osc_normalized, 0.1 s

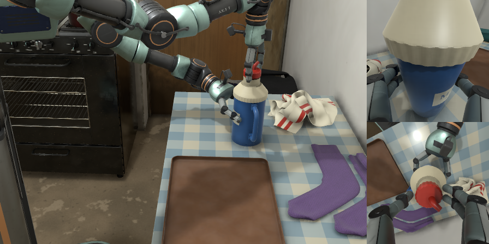R 649 -62 234, 1 1 -100, 60 80 1, 58, tips 0 -38 146, 12 37 146, -12 37 146. L 650 -57 95, 49 -82 -30, -86 -51 -1, 88, tips 0 55 145, 12 -50 147, -12 -51 147. Base. Camera 135 -1144 741, 23 83 -50, 96 -27 0

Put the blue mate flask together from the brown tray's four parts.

[0.002, -0.003, 0.000, 0.000, 0.000, 0.000, 0.16, 0.000, 0.025, 0.000, 0.000, -0.027, 0.000, 0.000, -0.029, 0.000, 0.000, 0.000, 0.000, 0.000, 0.000, 0.000, -0.16, 0.000, 0.000, 0.000, 0.000, 0.000, 0.000, 0.000, 0.000, 0.000, 0.000, 0.000, 0.000]
